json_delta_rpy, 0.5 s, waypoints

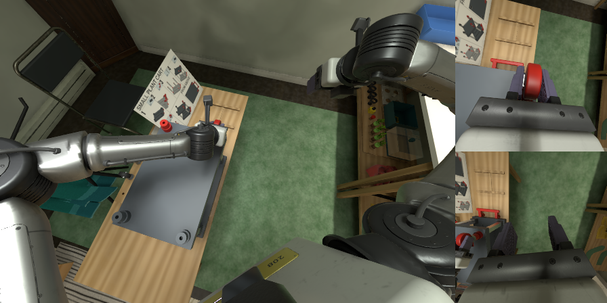R 369 -416 529, 36 -21 -91, -49 -87 0, 58. L 477 -128 374, 50 -48 -72, -70 -72 0, 26. Base. Head -29 69. Camera 209 -27 872, 32 -17 -93, -48 -88 0

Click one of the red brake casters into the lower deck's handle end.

{"right": {"position": {"x": -0.2, "y": 0.0, "z": -0.3}}, "left": {"position": {"x": 0.5, "y": -0.1, "z": -17.0}, "rotation": {"roll": 0.1, "pitch": 0.0, "yaw": 0.0}, "grip": 0.00}, "base": {"forward": 0.0, "left": -0.1, "turn_left": 0.0}}
